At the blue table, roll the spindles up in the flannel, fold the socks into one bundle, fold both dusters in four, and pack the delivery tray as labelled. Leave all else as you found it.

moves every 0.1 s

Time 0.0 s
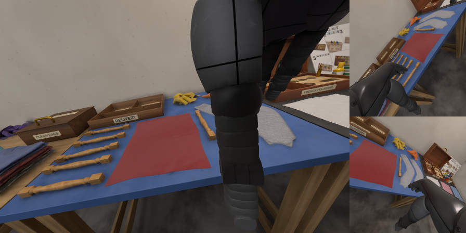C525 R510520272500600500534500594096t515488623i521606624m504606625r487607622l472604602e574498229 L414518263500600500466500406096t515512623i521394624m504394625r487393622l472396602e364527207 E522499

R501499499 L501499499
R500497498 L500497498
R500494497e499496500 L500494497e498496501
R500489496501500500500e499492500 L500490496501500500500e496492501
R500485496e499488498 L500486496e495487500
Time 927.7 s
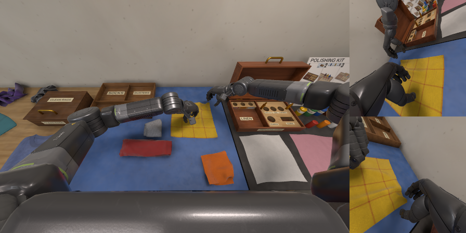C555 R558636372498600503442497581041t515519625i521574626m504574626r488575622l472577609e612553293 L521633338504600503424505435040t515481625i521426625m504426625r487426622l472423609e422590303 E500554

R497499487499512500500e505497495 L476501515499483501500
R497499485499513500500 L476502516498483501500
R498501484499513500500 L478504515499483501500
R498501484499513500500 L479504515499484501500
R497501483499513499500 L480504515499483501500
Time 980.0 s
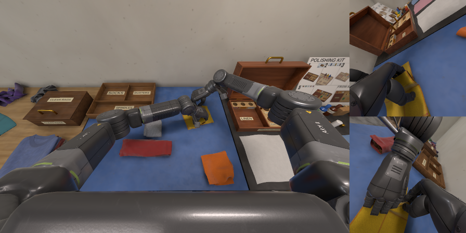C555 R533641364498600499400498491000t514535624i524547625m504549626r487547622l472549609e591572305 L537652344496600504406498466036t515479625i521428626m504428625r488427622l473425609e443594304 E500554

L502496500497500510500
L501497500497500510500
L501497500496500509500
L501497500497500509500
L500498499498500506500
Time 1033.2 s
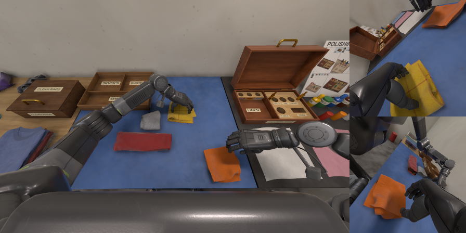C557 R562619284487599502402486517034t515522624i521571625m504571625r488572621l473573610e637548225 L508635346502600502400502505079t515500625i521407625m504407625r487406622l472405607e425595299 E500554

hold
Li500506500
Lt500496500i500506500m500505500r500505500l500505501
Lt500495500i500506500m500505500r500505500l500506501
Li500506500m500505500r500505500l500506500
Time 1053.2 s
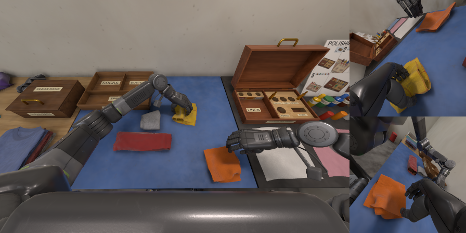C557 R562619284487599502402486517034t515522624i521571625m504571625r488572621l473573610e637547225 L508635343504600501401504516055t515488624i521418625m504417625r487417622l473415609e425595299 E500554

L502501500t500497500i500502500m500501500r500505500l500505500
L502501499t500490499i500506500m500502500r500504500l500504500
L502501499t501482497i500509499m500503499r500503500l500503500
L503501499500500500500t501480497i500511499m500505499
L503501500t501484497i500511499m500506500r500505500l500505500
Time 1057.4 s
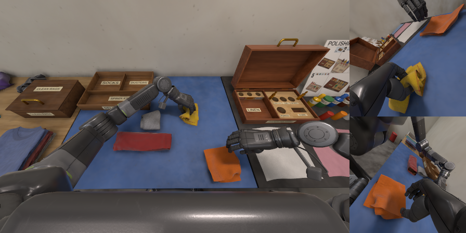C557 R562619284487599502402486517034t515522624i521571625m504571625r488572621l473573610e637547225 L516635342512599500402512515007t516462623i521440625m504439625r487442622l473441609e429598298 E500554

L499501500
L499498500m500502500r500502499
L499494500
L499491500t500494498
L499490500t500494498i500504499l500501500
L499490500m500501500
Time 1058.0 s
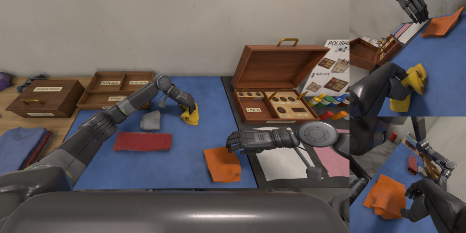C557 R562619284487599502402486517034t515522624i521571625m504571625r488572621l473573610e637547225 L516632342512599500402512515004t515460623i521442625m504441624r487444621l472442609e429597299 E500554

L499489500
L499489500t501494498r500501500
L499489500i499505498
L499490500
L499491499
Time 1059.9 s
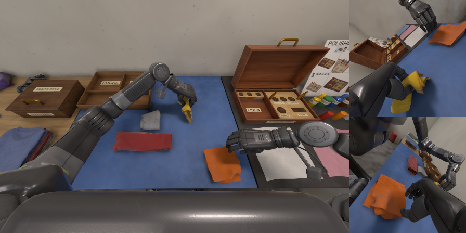C557 R562619284487599502402486517034t515522624i521571625m504571625r488572621l473573610e637547225 L515618343513599500401513509004t515460623i521442625m504441624r487445622l472444609e427592301 E500554

L496483504499496500500
L496487505499496500500m500502500
L495488506499496499500
L493489507500492499500r501501500
L491491508500488499500
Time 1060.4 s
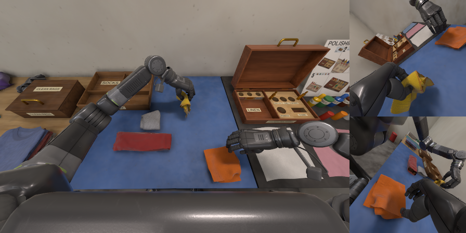C557 R562619284487599502402486517034t515522624i521571625m504571625r488572621l473573610e637547225 L513611346514599500401514498004t515460623i521442625m504442625r487445622l472444609e425589302 E500554

L487492510500486499500
L485492512500486499500
L481492515501486500500
L480493516501486500500
L478494518500486499500
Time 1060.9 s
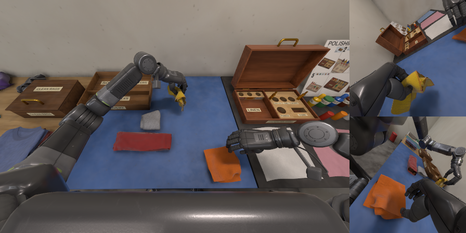C557 R562619284487599502402486517034t515522624i521571625m504571625r488572621l473573610e637547225 L504607354515599504405515472004t515460623i521442625m504442625r488445622l472444609e418589300 E500554

L476494519500486499500e485495497
L474494520501486499500e485494497
L474494519501486500500
L474496519500486500500
L474497520500486499500
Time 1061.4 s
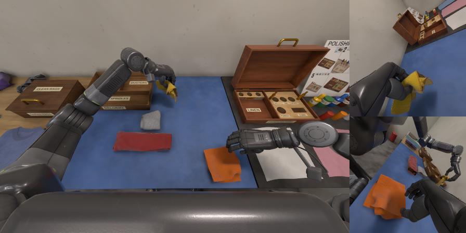C557 R562619284487599502402487517034t515522624i521571625m504571625r488572621l473573610e637547225 L491605365514599508416516449004t515460623i521442625m504442625r488445622l472444609e411587298 E500554

L475498520501486499500
L476498518501486500500
L476498518500486500500
L475499518500486500500
L474500518501487500500
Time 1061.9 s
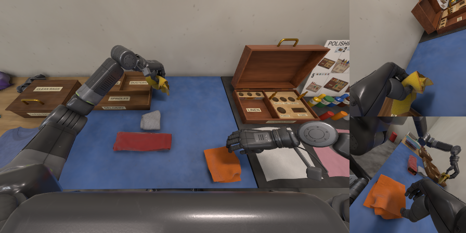C557 R562619284487599502402486517034t515522624i521571625m504571625r488572621l473573610e637547225 L478605375512599512432517429004t515460623i521442625m504442625r488445622l472444609e407586297 E500554

L473500519501487500500
L472500519501487499500
L472500519501487499500
L472500519501486500500
L472500519501486500500i500506498
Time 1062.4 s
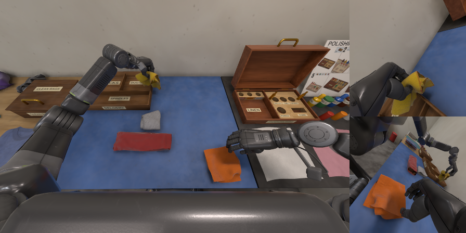C557 R562619284487599502402487517034t515522624i521571625m504571625r488572621l473573610e637547225 L463605386509598516452519414004t515460623i521442625m504442625r488445622l472444609e405585296 E500554

L474500518501487500500
L474500518501487500500
L476500518501486500500
L478501517501486500500
L481501515501487500500
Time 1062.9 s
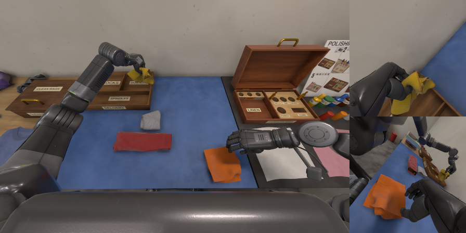C557 R562619284487599502402487517034t515522624i521571625m504571625r488572621l473573610e637547224 L451606395505598519474520405004t515460623i521442625m504442625r488445622l472444609e405584296 E500554

L482501514501487500500
L484501513501490500500
L486502512501493500500
L487504512502494500500
L488506511502494500500
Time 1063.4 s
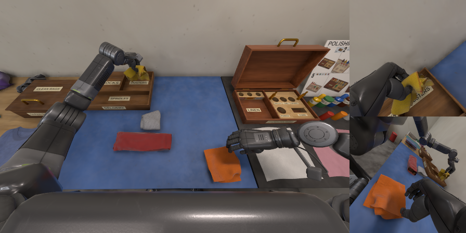C557 R562619284487599502402487517034t515522624i521571625m504571625r488572621l473573610e637547224 L443607402502598521489522403004t515460623i521442625m504442625r488445622l472444609e407584298 E500554

L489507510501494500500
L490508510501494500500
L491508509502494500500
L493508507502494500500
L495505504
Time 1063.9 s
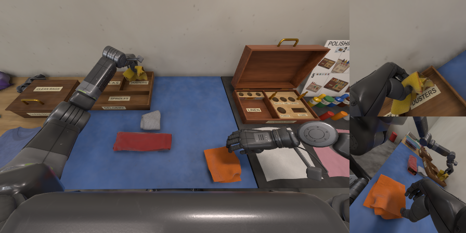C557 R562619284487599502402487517034t515522624i521571625m504571625r488572621l473573610e637547224 L438612407500597524500524403004t515460623i521442625m504442625r488445622l472444609e410584299 E500554

hold
hold
hold
hold
hold
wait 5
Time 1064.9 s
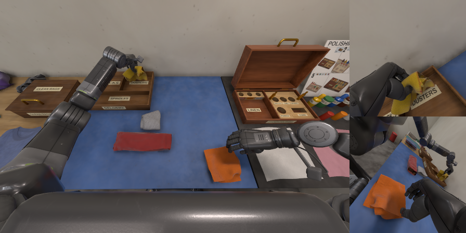C557 R562619284487599502402487517034t515522624i521571625m504571625r488572621l473573610e637547224 L438612407500597524500524403004t515460623i521442625m504442625r488445622l472444609e411585299 E500554

L500500504503500500500
L501500508507500500500
L502500508509500500500
L502500507509500500500e499505497
L501501504509500500500e498506496
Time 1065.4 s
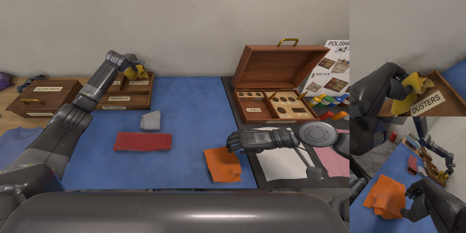C557 R562619284487599502402487517034t515522624i521571625m504571625r488572621l473573610e637547224 L439612411499594533500533406004t515460623i521442625m504442625r488445622l472444609e411587298 E500554

L500501502508500500500
L499502500505500499500
L499504498503500499500
L499505498
L499507497
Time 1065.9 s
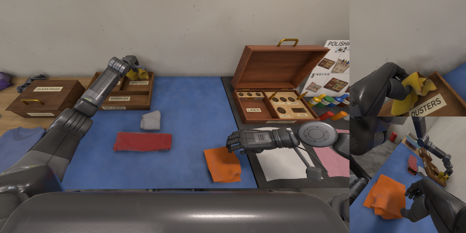C557 R562619284487599502402487517034t515522624i521571625m504571625r488572621l473573610e637547225 L439614412500590543500543410004t515460623i521442625m504442625r488445622l472444609e410590296 E500554

L499507496
L500507496501500500500
L500508495500500500500
L499509493498500500500
L499508492
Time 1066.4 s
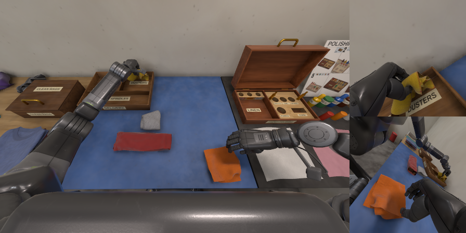C557 R562619284487599502402487517034t515522624i521571625m504571625r488572621l473573610e637548225 L439619410500590543500543410004t515460623i521442625m504442625r488445622l472444609e410593294 E500554

L499508491498500500500
L499509490497500500500
L499508491497500500500
L499508492497500500500
L500507492497500500500
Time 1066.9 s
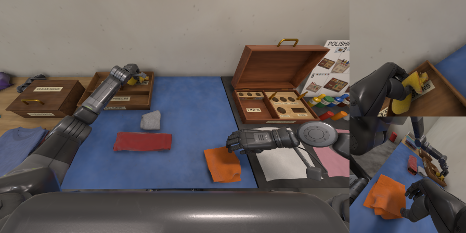C557 R562619284487599502402487517034t515522624i521571625m504571625r488572621l473573610e637547225 L439624405500592538500538408004t515460623i521442625m504442625r488445622l472444609e408595292 E500554

L500507493496500500500
L499506494497500500500
L499503496498500500500
hold
hold
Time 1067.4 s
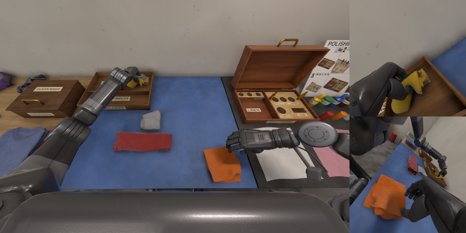C557 R562619284487599502402487517034t515522624i521571625m504571625r488572621l473573610e637547225 L439627402500594534500534406004t515460623i521442625m504442625r488445622l472444609e407595291 E500554

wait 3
L499500500
L499502499499500500500
L499503497
L500504496498500500500
L499504496
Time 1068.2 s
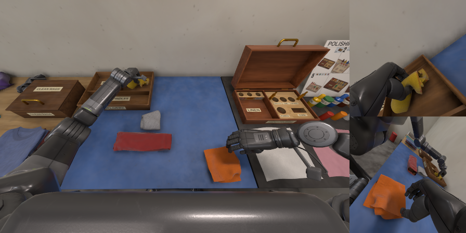C557 R562619284487599502402487517034t515522624i521571625m504571625r488572621l473573610e637547225 L439628401500595532500532405004t515460623i521442625m504442625r488445622l472444609e407595290 E500554

L499504497498500499500
L499504497497500499500
L500504497497500500500
L500504497497500500500
L499504497497500500500
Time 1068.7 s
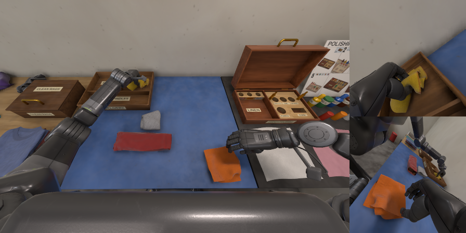C557 R562619284487599502402487517034t515522624i521571625m504571625r488572621l473573610e637548225 L439631399500596527500527404004t515460623i521442625m504442625r488445622l472444609e407595291 E500554

L499504498496500500500
L499504498495500500500
L500504498495500500500t501492498
L500504498495500500500
L499503499496500500500r500501500l500501500
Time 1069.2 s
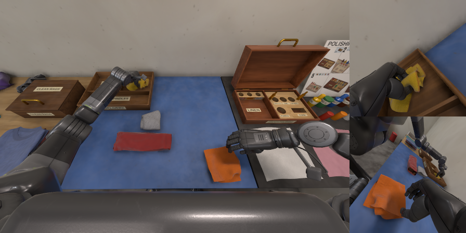C557 R562619284487599502402487517034t515522624i521571625m504571625r488572621l473573610e637548225 L439633398500598519500519402004t515460623i521442625m504442625r488445622l472444609e408594292 E500554

L499502499r500502499
Lm500502499
hold
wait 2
L498501499498499500500t501494498i500505499m500501500r500499500l500499500
L498501498496499500500t501504500i500498500m500495501r499493500l499492501
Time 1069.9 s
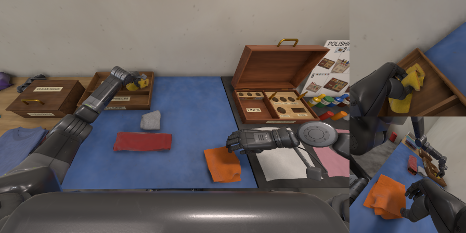C557 R562619284487599502402487517034t515522624i521571625m504571625r488572621l473573610e637548225 L439633398500599517500517401004t515460623i521441625m504442624r488445622l472445609e409594293 E500554

L499501498496500500500t500514501i500490500m500489501r500487500l499488501
L499501498497500500500t500517501i500488500m500488501r500489499l499487500
L499499498497500500500t500516501i500488500m500490500r501491500l499489499
L499500497496500500500t500513501i500494500r500493500l501492499
L499500498497500499500t500510501i500498500m500499500
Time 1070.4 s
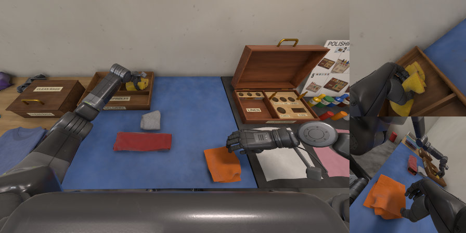C557 R562619284487599502402487517034t515522624i521571625m504571625r488572621l473573610e637548225 L439633397500599510500510401033t515476624i521428625m504429625r488431621l471428609e410592294 E500554

L499500498497500500500t500508500i500501500
L499500498
L499500498498500500500
L499499497498500499500t501501500r500502500l500502500
L499498498498500500500t501493500i500503500m500502500r500506500l500506500
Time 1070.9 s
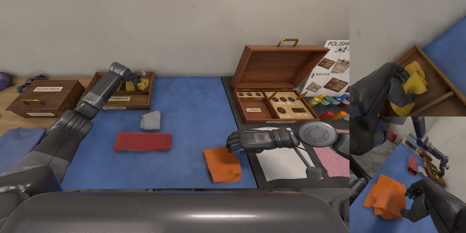C557 R562619284487599502402487517034t515522624i521571625m504571625r488572621l473573610e637548225 L439633395500600506500506400039t515483624i521429625m504429625r487428622l472426609e410591295 E500554

Lt501488499i500505499m500503499
Lt501487498i499506499
Lm500503499r500503500l500503500
Lt500498500i500502500m500502500r500503500l500503500
Lt499502501r500503500l500503500
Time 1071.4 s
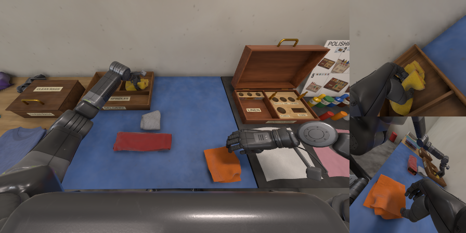C557 R562619284487599502402487517034t515522624i521571625m504571625r488572621l473573610e637547225 L439633395500600505500505400021t516470622i521435625m504433624r488435622l472433609e410591295 E500554

Lt499503501i500499500
Lr500502500l500502500
Lt500502501r500502500l500502500
Li500500501
L499500499t500502501
Lm500501500
Lt499500500r500501500l500501500
